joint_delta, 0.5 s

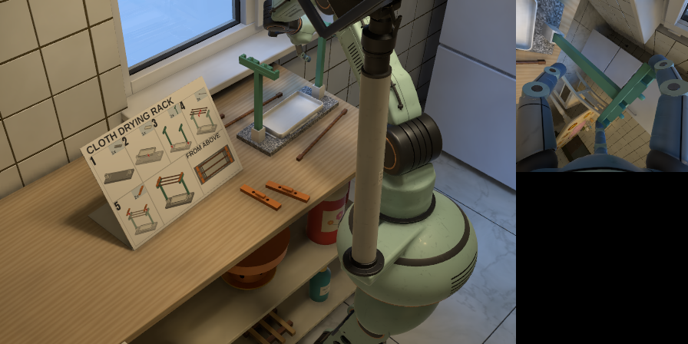R joints 17 39 89 -67 51 117, 540 -361 253, 3 -78 -63, 2 -63 78, 136, tips 0 -66 150, 72 36 146, -72 36 147. Torso joints 317. Base. Camera -539 1035 1289, 51 -54 -67, -72 -69 0

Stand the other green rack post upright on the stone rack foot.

R500500501500499500506t500475491i508508495m492508495 B500500500
